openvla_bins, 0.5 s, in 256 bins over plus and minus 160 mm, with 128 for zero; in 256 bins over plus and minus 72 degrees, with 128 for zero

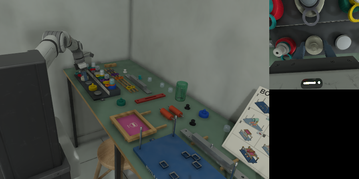R -348 -84 1477, 12 84 52, 50 40 -77, 50. Base. Camera 631, 3 -89 -45

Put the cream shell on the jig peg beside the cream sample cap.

128 128 129 128 128 128 153 128 128 128
